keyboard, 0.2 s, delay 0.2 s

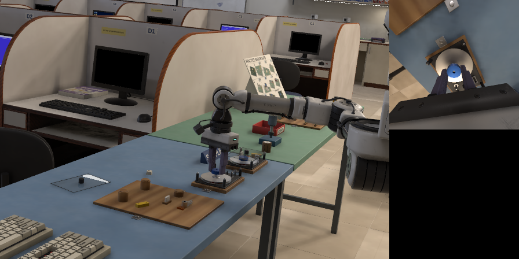R 113 524 1699, 1 100 0, -75 0 66, 31. Camera 578, 2 23 97, 100 -8 0

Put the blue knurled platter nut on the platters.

> f5 x5
